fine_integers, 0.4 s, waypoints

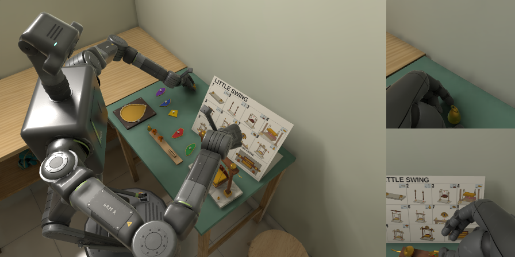R 474 -57 331, -22 52 -82, 94 34 -3, 16, tips 15 31 125, 24 62 126, 7 63 125, -10 40 66, -21 39 59. L 463 547 18, 57 -2 -82, -4 -100 0, 20, tips 15 -22 124, 15 -72 126, 6 -44 74, -10 -40 66, -21 -39 60. Base. Camera 297 -648 1110, 9 63 -77, 99 -13 0
47396,-5711,33091,-15073,-21174,-4277,1604,1513,3123,12457,2400,6203,12581,664,6251,12482,-977,3995,6585,-2103,3946,5918,46318,54696,1803,29852,-586,9400,2027,1469,-2235,12443,1522,-7170,12572,606,-4355,7388,-983,-4010,6588,-2103,-3882,6007,0,0,0

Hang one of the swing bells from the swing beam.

47347,-5694,33105,-15039,-21187,-4370,1607,1512,3113,12459,2401,6178,12585,659,6221,12483,-984,4036,6563,-2124,3945,5917,46279,54664,1774,29851,-570,9404,1254,1469,-2754,12443,1525,-6538,12573,601,-4354,7385,-970,-3965,6551,-2088,-3968,5954,1,-8,-1
